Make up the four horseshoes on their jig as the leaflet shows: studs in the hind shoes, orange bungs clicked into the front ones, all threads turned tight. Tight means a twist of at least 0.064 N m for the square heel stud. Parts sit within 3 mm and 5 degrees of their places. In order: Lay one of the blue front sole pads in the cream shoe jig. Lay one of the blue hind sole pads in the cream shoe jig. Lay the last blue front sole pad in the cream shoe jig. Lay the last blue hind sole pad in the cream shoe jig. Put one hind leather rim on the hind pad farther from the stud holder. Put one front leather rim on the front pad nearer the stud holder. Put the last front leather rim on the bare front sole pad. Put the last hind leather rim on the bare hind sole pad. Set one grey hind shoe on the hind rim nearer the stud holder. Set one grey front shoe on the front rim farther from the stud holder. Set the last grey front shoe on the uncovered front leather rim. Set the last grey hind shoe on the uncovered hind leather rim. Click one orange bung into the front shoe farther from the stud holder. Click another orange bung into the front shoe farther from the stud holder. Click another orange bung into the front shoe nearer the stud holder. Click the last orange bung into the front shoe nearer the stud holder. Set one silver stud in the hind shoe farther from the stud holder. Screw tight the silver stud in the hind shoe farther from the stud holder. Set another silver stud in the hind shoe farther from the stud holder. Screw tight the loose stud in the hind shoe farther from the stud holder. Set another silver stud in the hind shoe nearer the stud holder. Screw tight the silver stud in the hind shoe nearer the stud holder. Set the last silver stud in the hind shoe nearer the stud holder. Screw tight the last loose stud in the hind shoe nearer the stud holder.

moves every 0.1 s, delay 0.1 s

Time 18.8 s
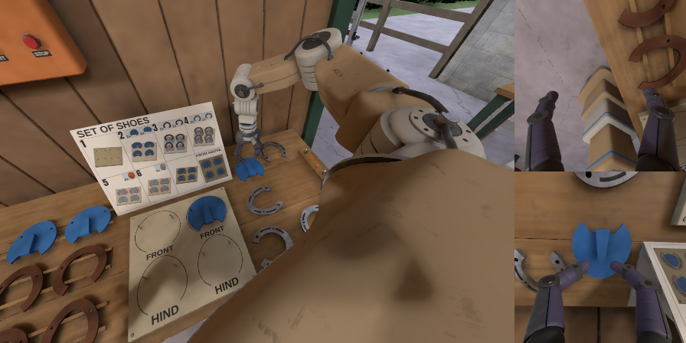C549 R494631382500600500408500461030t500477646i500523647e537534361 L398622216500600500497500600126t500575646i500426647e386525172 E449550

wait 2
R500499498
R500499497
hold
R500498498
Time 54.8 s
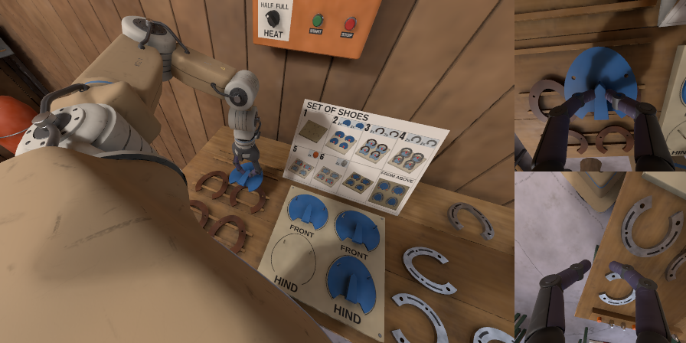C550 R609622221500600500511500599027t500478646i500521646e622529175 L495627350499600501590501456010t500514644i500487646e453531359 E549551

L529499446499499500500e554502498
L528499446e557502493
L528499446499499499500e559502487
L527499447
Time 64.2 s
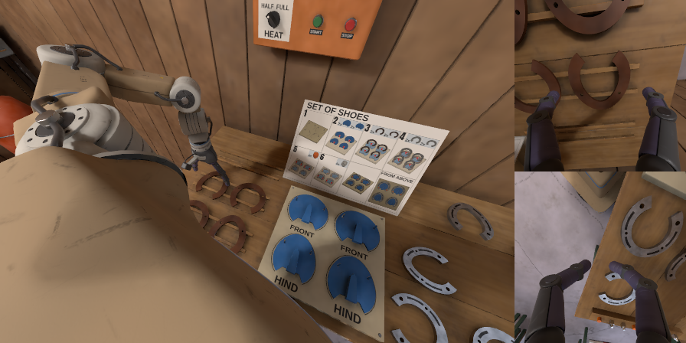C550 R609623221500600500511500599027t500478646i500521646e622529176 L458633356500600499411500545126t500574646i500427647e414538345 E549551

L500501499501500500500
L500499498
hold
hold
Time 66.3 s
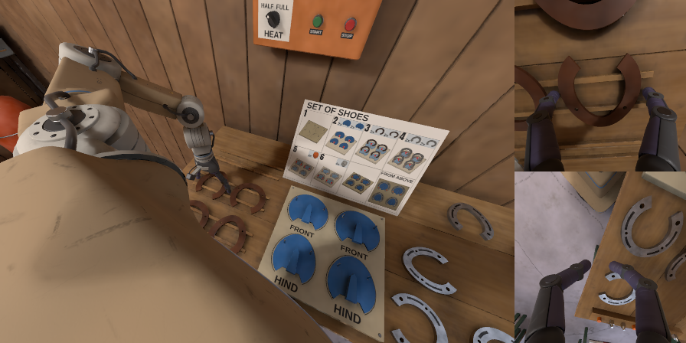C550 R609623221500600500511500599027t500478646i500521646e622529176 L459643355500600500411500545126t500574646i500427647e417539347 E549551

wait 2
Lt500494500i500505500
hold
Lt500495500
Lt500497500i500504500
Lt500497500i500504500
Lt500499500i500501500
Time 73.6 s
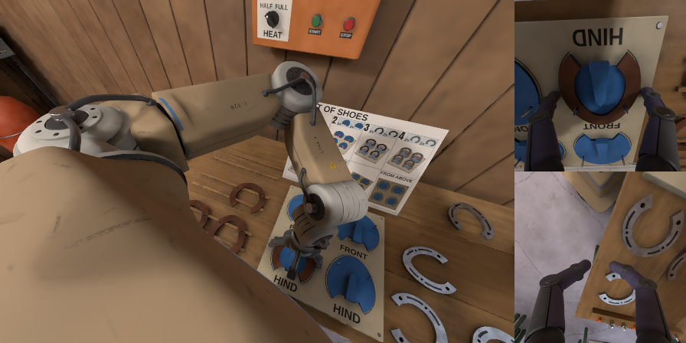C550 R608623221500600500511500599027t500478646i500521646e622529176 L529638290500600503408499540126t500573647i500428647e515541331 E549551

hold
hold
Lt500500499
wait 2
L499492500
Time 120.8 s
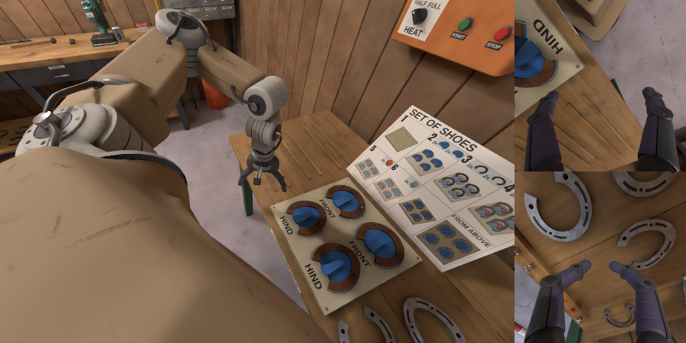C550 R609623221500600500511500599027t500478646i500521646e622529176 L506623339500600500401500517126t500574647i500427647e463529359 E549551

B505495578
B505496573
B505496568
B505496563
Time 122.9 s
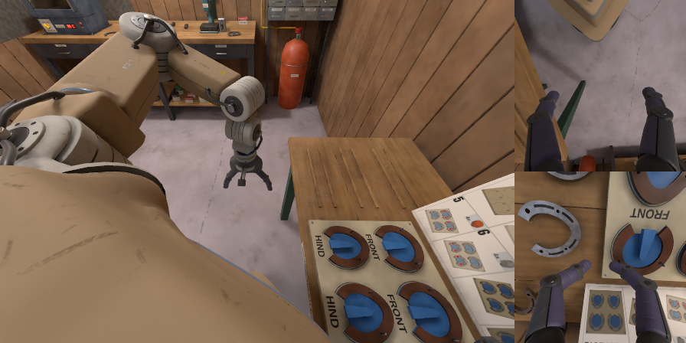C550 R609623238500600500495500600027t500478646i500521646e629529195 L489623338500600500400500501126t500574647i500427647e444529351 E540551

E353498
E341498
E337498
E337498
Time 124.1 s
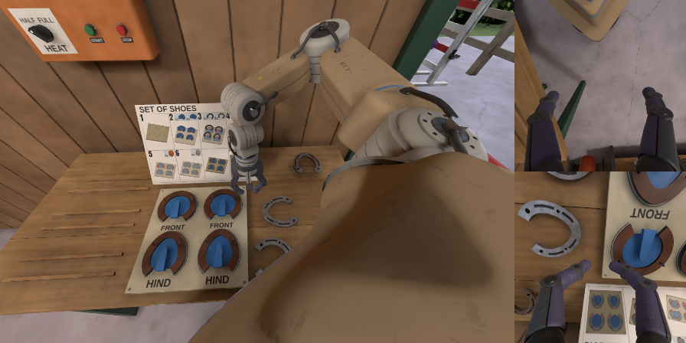C549 R494623339500600500400500491027t500478646i500521646e536529361 L398623215500600500502500400126t500574647i500427647e386529170 E448549

hold
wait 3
Rt500496501i500505502
Rt500475503i500525504
Rt500447497i500554498
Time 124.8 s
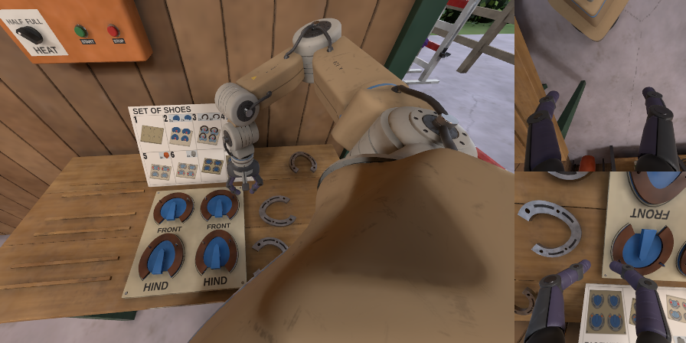C549 R492623339500600500401500490032t500475647i500524648e534529361 L398623214500600500504500400126t500574647i500427647e387529168 E448549

Rt500436485i500569484
Rt500447478i500558478
Rt500470481
Rt500488491
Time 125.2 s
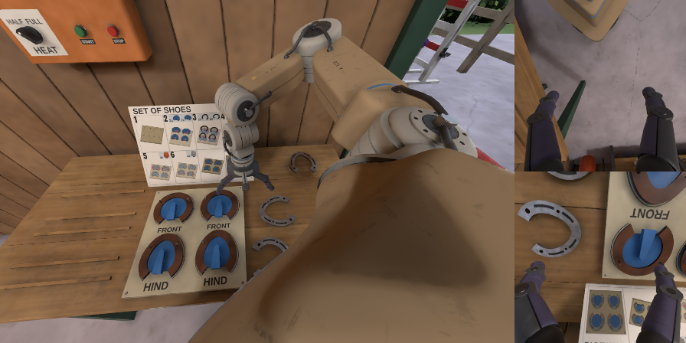C549 R492623339500600500401500490126t500407634i500598632e534529361 L398623214500600500504500400126t500574647i500427647e387529168 E448549

Rt500491493i500504496
Rt500492493
Rt500498497
hold
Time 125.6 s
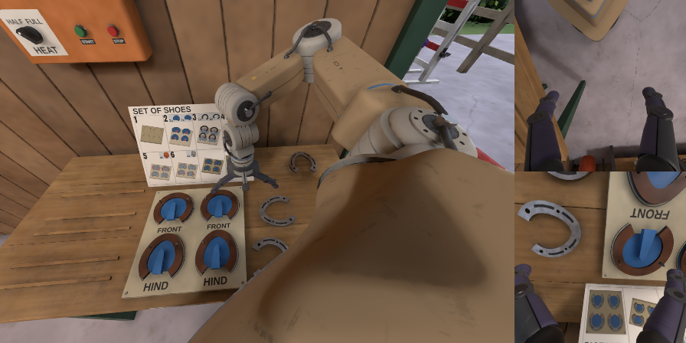C549 R492623339500600500401500490126t500398626i500602629e534529361 L398623214500600500504500400126t500574647i500427647e387529168 E448549

R506499501t500513510i500487508
R515500504t500512510
R527502511t500511509i500487508
R540504518500501500500t500512509i500489507
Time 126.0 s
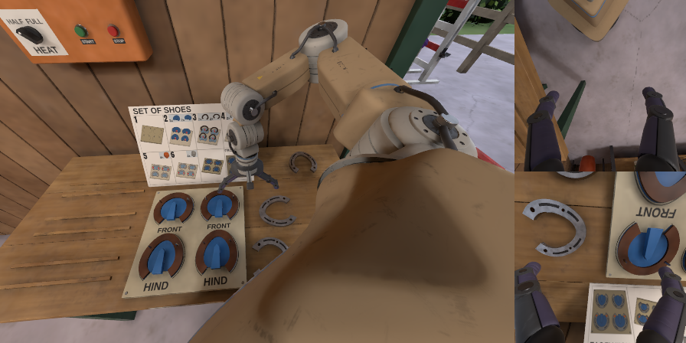C549 R498624341500600500401500490126t500410636i500590636e541530362 L398624214500600500504500400126t500574647i500427647e387529168 E448549

R547505526t500511508i500488508
R547506532t500512507i500489507
R543505535t500510505i500489506
R540502538501501499500t500509503i500486505
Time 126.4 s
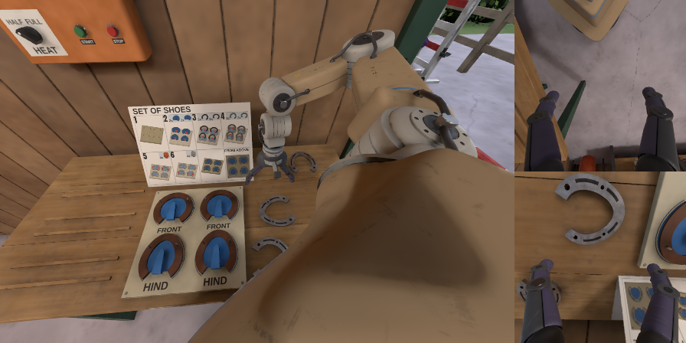C549 R517627355499600499400499491126t500424645i500577644e565534359 L398623214500600500504500400126t500574647i500427647e387529168 E448549

R539500541t500499500i500497502
R537499542t500498500i500499501
R537499542501501500500t500499500
R537498543t500512504i500477505
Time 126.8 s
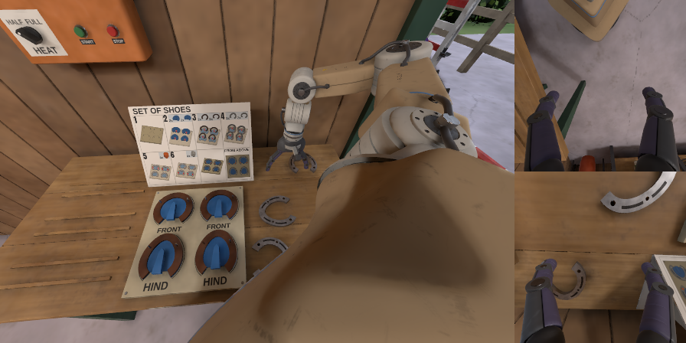C549 R534628374499600500400499493126t500425646i500573647e578536353 L398623214500600500504500400126t500574647i500427647e387529168 E448549

R535498541501501499500t500502500i500499500
R533499538i500504498
R527501533t500495498
R519506525
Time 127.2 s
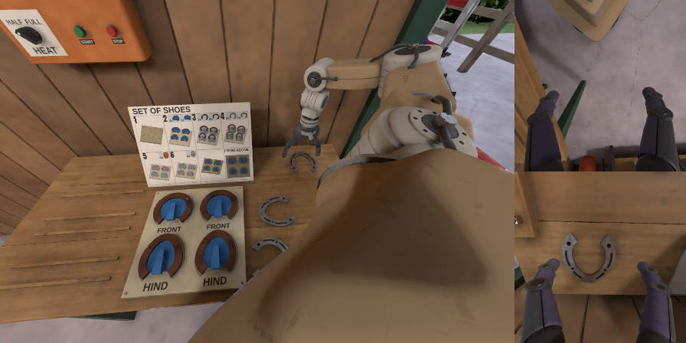C549 R547628389500600499400500494125t500428646i500569648e580537352 L398623214500600500504500400126t500574647i500427647e387529168 E448549

R512510515
R505511507i500501500
R502509502
hold
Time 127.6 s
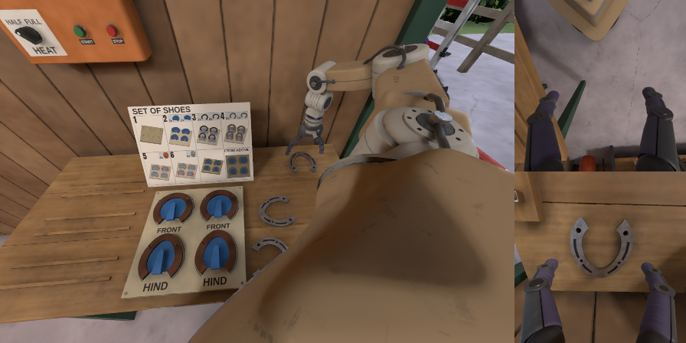C549 R552633395500600500400500493126t500427646i500573646e576537354 L398623214500600500504500400126t500574647i500427647e387529168 E448549

hold
hold
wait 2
R499498498
R498497497
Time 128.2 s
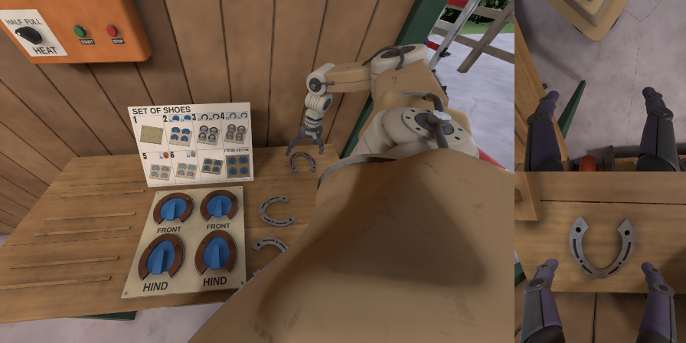C549 R552634395500600500400500493126t500427646i500573647e576538354 L398623214500600500504500400126t500574647i500427647e387529168 E448549

hold
hold
hold
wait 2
R500503499500501500500
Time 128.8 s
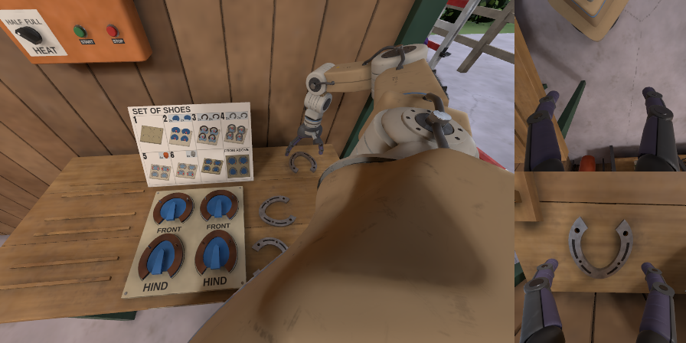C549 R552633395500600500400500493126t500427646i500573647e576537354 L398623214500600500504500400126t500574647i500427647e387529168 E448549

R500508499
R501511498500501501500
R500514498500501501500
R500514499
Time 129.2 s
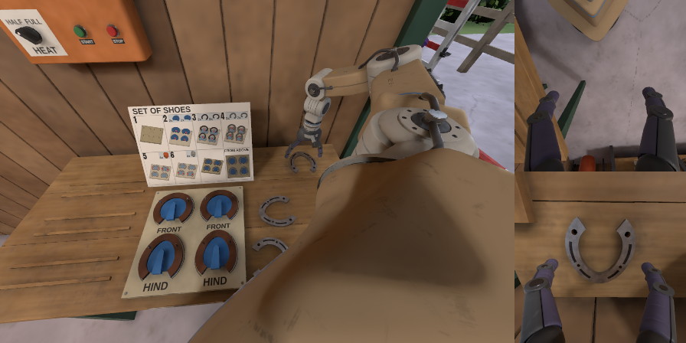C549 R552639395499600500400499495126t500427646i500573647e574539355 L398623214500600500504500400126t500574647i500427647e387529168 E448549

R501513499
R501509498
R500506498
hold
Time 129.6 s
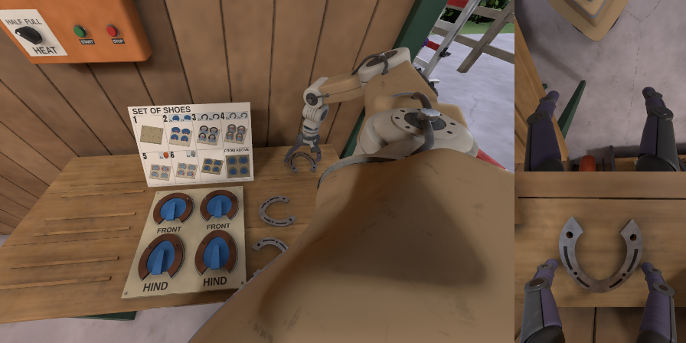C549 R552644395500600500400500495126t500427646i500573647e572540356 L398623214500600500504500400126t500574647i500427647e387529168 E448549

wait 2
Rt500506500i500495500
hold
Rt500505500i500495500
Rt500503500i500495500
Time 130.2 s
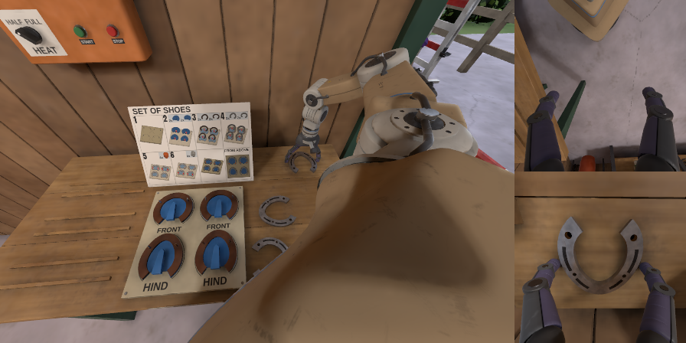C549 R552644395500600500400500495118t500432646i500567647e572541356 L398623214500600500504500400126t500574647i500427647e387529168 E448549

Rt500503500i500495500
Rt500503500i500496500
Rt500503500i500496500
Rt500503500i500501500
Rt500503501i500493501
Rt500512503i500479503
R500498499t500521503i500465501
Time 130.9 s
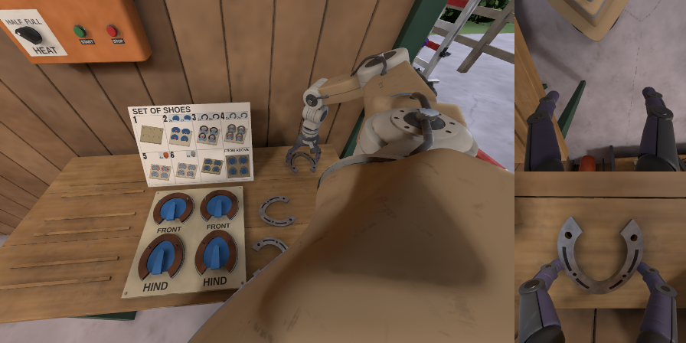C549 R552644395500600500400500495110t500436646i500563647e572541356 L398623214500600500504500400126t500574647i500427647e387529168 E448549

Rt500523502i500464500
Rt500524501i500464499
Ri500464499
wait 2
R500491498
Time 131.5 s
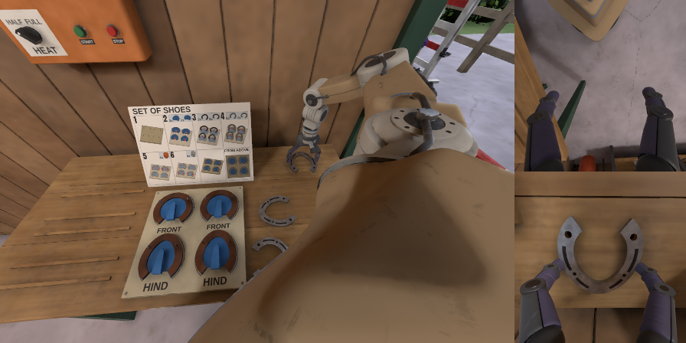C549 R552644395499600500400499495107t500438646i500561647e572541356 L398623214500600500504500400126t500574647i500427647e387529168 E448549

R500481498
R498467497
R494458492
R483465480
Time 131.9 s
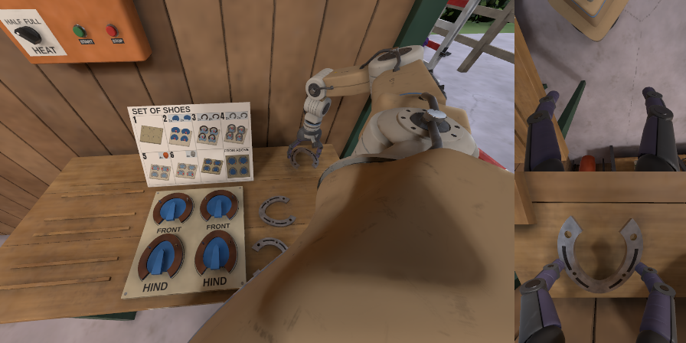C549 R551635394499600500400499495107t500437646i500561647e576538354 L398623214500600500504500400126t500574647i500427647e387529167 E448549

R473479467
R467490460
R464495456
R463497455499499500500
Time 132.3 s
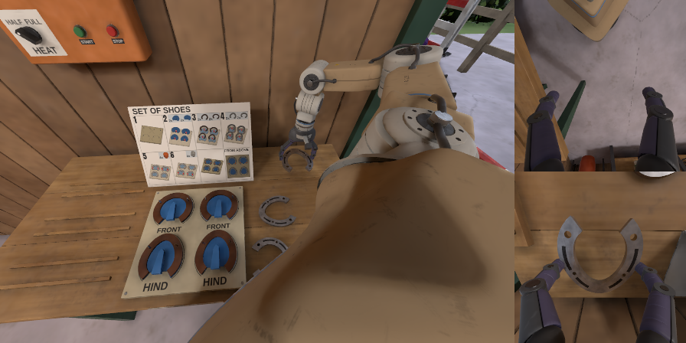C549 R539627380500600501400500495107t500437646i500560647e580537352 L397623214500600500504500400126t500574647i500427647e387529168 E448549

R463498455
R463498455e476497513
R463498454e468495514
R463497454
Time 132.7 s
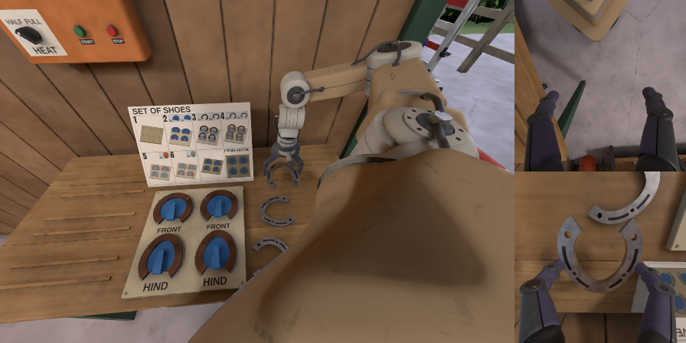C549 R523627361500600501400500494107t500437646i500560647e573536356 L398623214500600500504500400126t500574647i500427647e387529168 E448549

R463497454499499501500
R462497453
R462497454
R462497454e432494501
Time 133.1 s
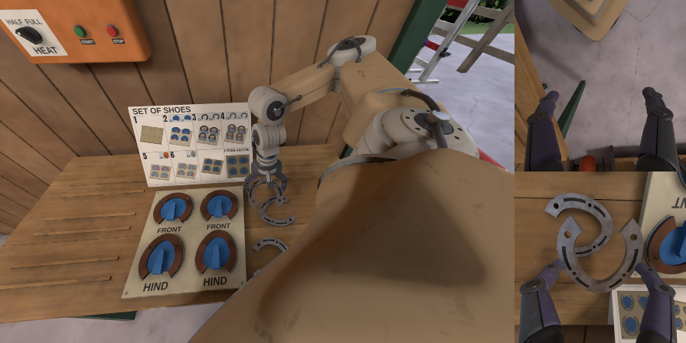C549 R505627338500600500400500494107t500437646i500560647e547536362 L398623214500600500504500400126t500574647i500427647e387529168 E448549

R463497454500499500500e428491494
R464497455e431496487
R464498455e437501481
R465498457e442500476
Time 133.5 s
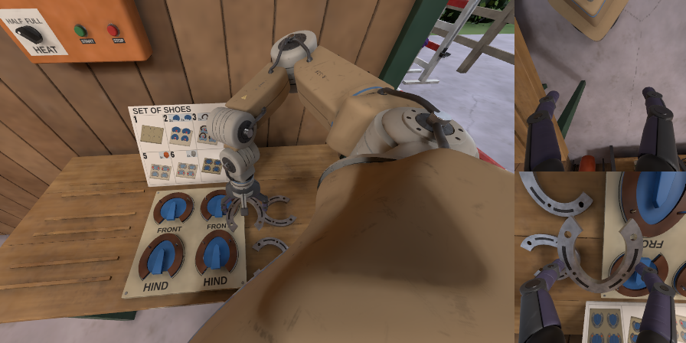C549 R489627319500600501400500493107t500437646i500560647e516534356 L398623214500600500504500400126t500574647i500427647e387529168 E448549

R469497461e449494474
R475497467e461492475
R480498474499499501500e473497480
R483500479e479502484
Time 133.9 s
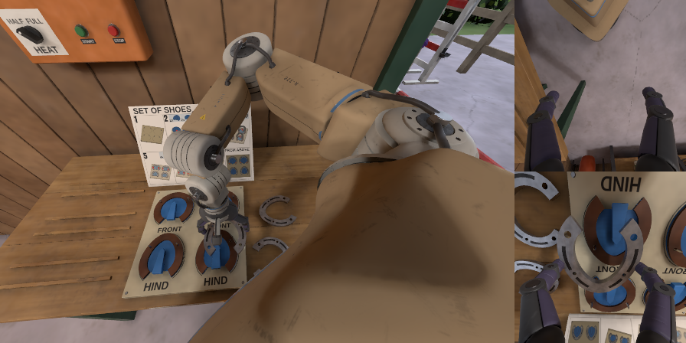C549 R477627304500600500400500492107t500437646i500560647e498533346 L398624214500600500504500400126t500574647i500427647e387529168 E448549

R486503482e481504484
R491505487
R496505494
R499503498
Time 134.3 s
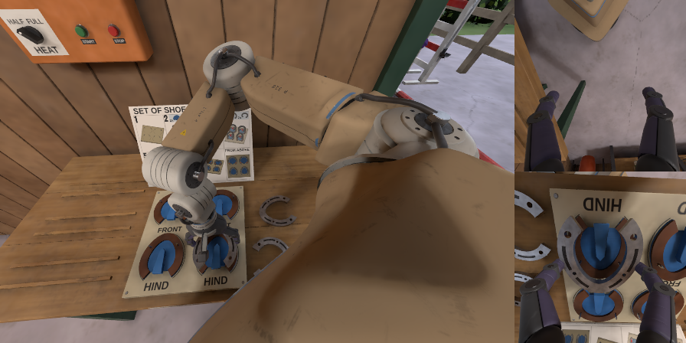C549 R472630299500600500400500492107t500437646i500560647e492535340 L398624214500600500504500400126t500574647i500427647e387529168 E448549

hold
R501498500
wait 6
R502498500
R503498501
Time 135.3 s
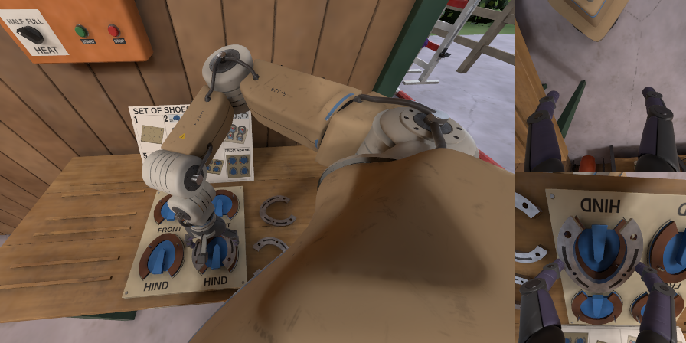C549 R472631298499600500400499492107t500437646i500560647e492535340 L398624214500600500504500400126t500574647i500427647e387529168 E448549

R503498501
hold
hold
hold
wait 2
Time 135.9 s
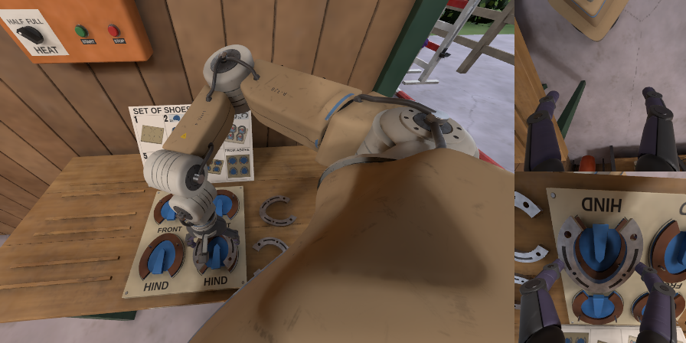C549 R472631299499600500400499492107t500437646i500560647e493535340 L398624214500600500504500400126t500574647i500427647e387529168 E448549

R501500499502500500500
R501502499503499500500
R501504500
R502505500501500500500
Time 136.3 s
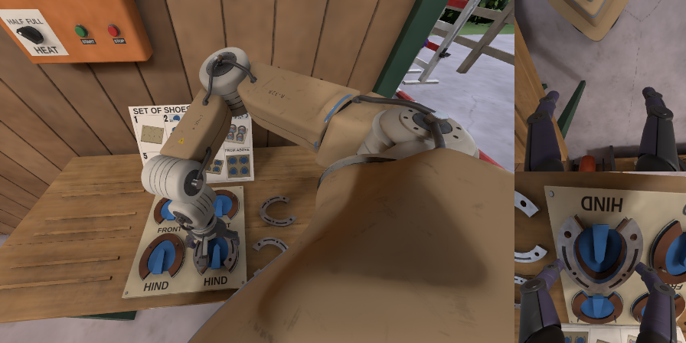C549 R472633299500600502400500491107t500437646i500560647e491536339 L398624214500600500504500400126t500574647i500427647e387529168 E448549

R502506500
R501505500
R501504500
R502503500
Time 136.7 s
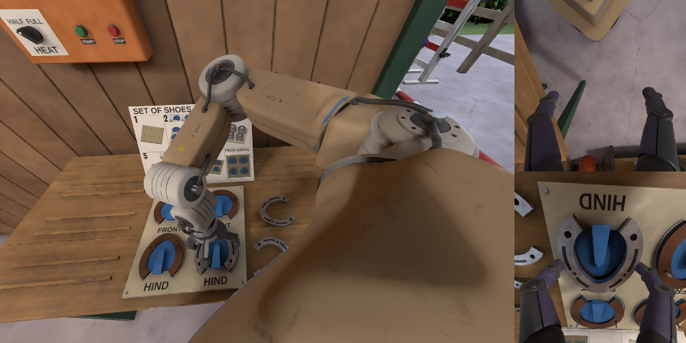C549 R472636299500600503400500491107t500437646i500560647e490539338 L398624214500600500504500400126t500574647i500427647e387529168 E448549

R502501500
hold
hold
R501499500t500518502i500473501
Rt500506501i500491501
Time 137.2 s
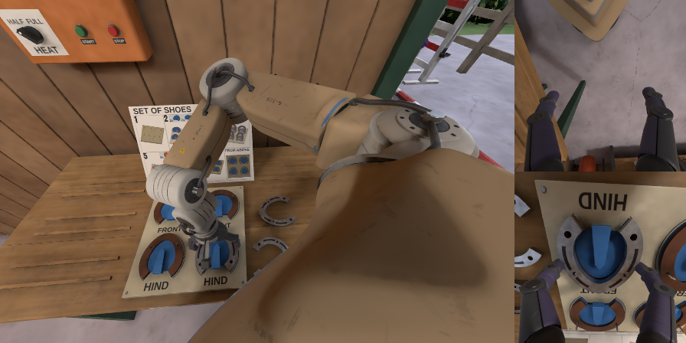C549 R472637299500600503400500491107t500437646i500560647e490540338 L398624214500600500504500400126t500574647i500427647e387529168 E448549

Rt500499500i500501500
Rt500497500i500503500
Rt500495500i500504501
Rt500490499i500511500
Rt500492500i500509500
Rt500496500
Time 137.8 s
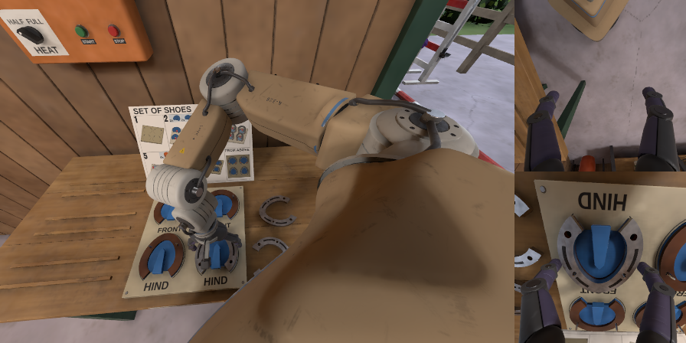C549 R472637299500600503400500491126t500428646i500570647e490540338 L398624214500600500504500400126t500574647i500427647e387529168 E448549

hold
hold
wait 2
R502492500
R502485500
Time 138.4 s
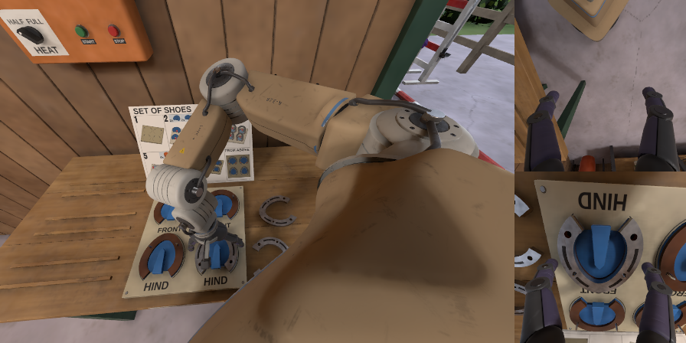C549 R472637299500600503400500491126t500426646i500573647e491539338 L398624214500600500504500400126t500574647i500427647e387529168 E448549

R501479500
R501475500
R502479500
R501486500
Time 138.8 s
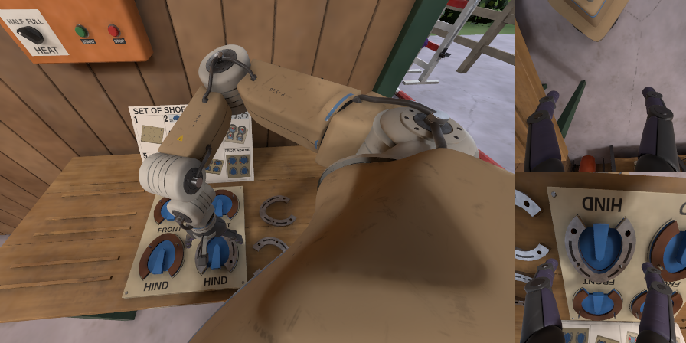C549 R472627299499600503400500491126t500426646i500573647e491532339 L398624214500600500504500400126t500574647i500427647e387529168 E448549

R501493500
hold
hold
hold
B501506500
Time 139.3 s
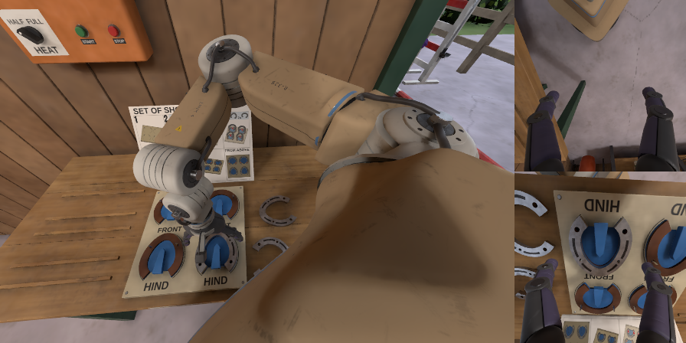C549 R472625299500600503400500491126t500426646i500573647e491531339 L398624214500600500504500400126t500574647i500427647e387529168 E448549

B502516500
B503528500
B504538500
B506546500
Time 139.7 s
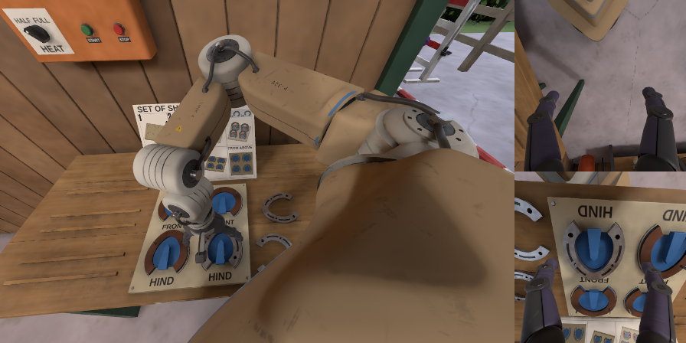C549 R472625298499600503400500491126t500426646i500573647e490531338 L397623213499600500504500400126t500574647i500427647e386529167 E448549

B507554500
B507560500
B507562500
B508563500
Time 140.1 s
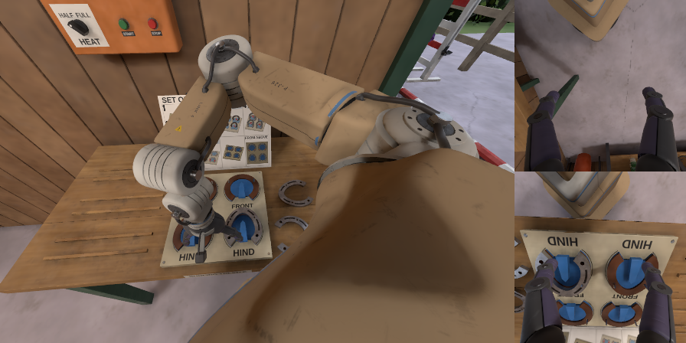C549 R472625299500600503400500491126t500426646i500573647e489531337 L398624214500600500504500400126t500574647i500427647e385529166 E448549

B508564500
B507559500
B506553500
B505547501
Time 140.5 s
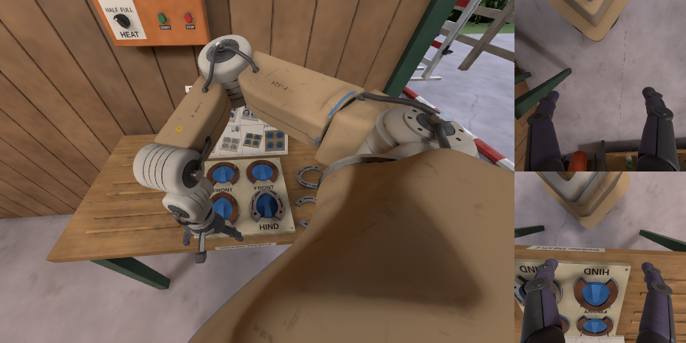C549 R472625299500600503400500491126t500426646i500573647e490531338 L398624214500600500504500400126t500574647i500427647e386529167 E448549

B504538501
B504529500
B502517500
hold
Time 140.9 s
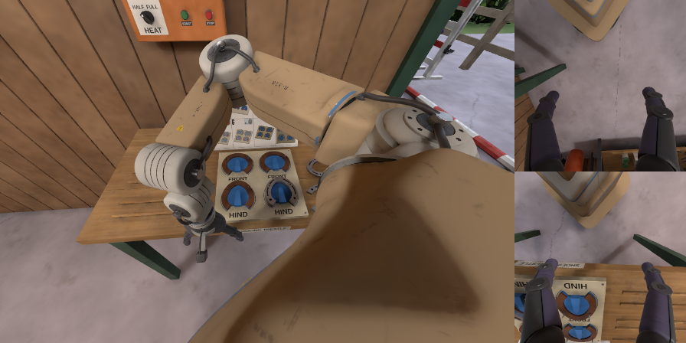C549 R473625299500600503400500491126t500426646i500573647e492531340 L399624215500600500504500400126t500574647i500427647e388529169 E448549

hold
hold
hold
hold
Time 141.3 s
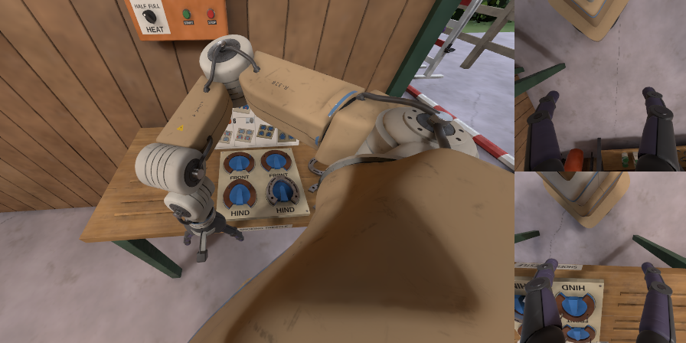C549 R472625299500600503400500491126t500426646i500573647e491531339 L398623214499600500503500400126t500574647i500427647e387529168 E448549

hold
hold
hold
E496498
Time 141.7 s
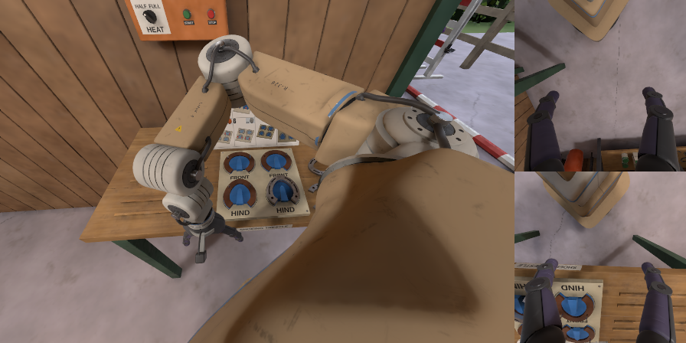C549 R472625299500600503400500491126t500426646i500573647e491531339 L398624214500600500504500400126t500574647i500427647e387529168 E448549

E477489
E449476
E425465
E419462
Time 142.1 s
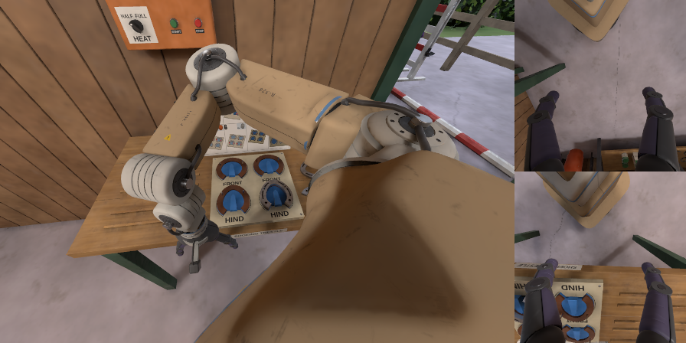C547 R467626295499600503401500483126t500426646i500573647e482532337 L400624205500600500512500401126t500574647i500427647e393530158 E443547

E435470
hold
hold
hold
